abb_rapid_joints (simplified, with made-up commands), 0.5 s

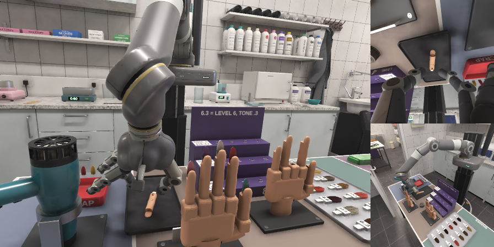R joints 28 74 -3 57 -26 91 63, 564 -297 80, -41 18 -89, -48 -88 4, 29, tips 0 -27 176, 30 125 157, 0 25 179, -30 125 157. Torso joints 897. Camera 998 -436 342, -86 45 -22, 45 89 5
MoveAbsJ [28.0,73.8,-2.9,56.6,-26.3,90.6,62.8], v10, fine, tool0;
g_MoveTo 28.9;
Set_thumb [0.0,-27.2,176.2];
Set_index [30.3,124.8,156.7];
Set_middle [0.0,24.9,178.7];
Set_ring [-30.3,124.5,157.0];
Set_torso [897.2];

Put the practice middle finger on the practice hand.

MoveAbsJ [27.8,80.9,-4.0,45.8,-30.1,100.4,57.1], v100, fine, tool0;
g_MoveTo 29.5;
Set_thumb [0.0,-27.3,176.2];
Set_index [30.3,124.1,157.5];
Set_middle [0.0,25.9,178.6];
Set_ring [-30.3,124.6,156.9];
